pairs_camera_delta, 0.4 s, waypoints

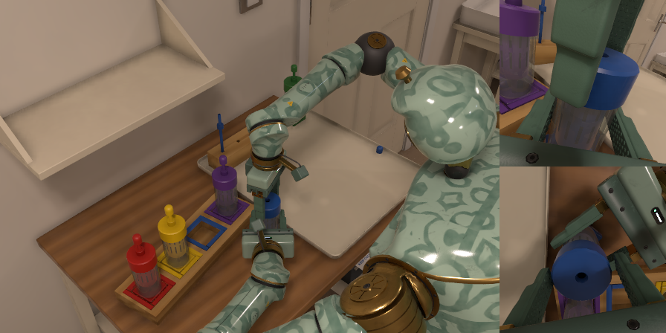R 39 82 1244, 2 76 65, -42 60 -68, 69. L 42 115 1287, 2 -55 83, 100 -2 -4, 54. Base. Camera 1017, -4 -75 -66

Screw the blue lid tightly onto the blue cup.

R: position x=+0 y=+0 z=+0 rotation rx=-0.8 ry=-21.6 rz=-19.2 grip=-14 | L: position x=+0 y=+0 z=+0 rotation rx=+0.2 ry=+0.0 rz=+0.0 grip=-10 | base forward=+0 left=+0 turn_left=+0.0
